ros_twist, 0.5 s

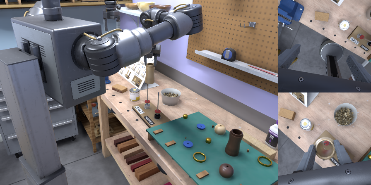R 561 -33 327, 35 24 -91, 58 -82 0, 43. L 554 290 468, 0 0 -100, 0 -100 0, 110. Base. Camera -319 -783 725, 65 61 -45, 69 -72 1

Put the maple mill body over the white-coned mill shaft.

right_twist: {linear: {x: -0.003, y: 0.016, z: -0.010}, angular: {x: 0.01, y: 0.00, z: 0.02}}
right_gripper: {position: 0.033}
left_twist: {linear: {x: 0.000, y: 0.000, z: 0.000}, angular: {x: 0.00, y: 0.00, z: 0.00}}
left_gripper: {position: 0.110}
cmd_vel: {linear: {x: 0.000, y: 0.000}, angular: {z: 0.000}}
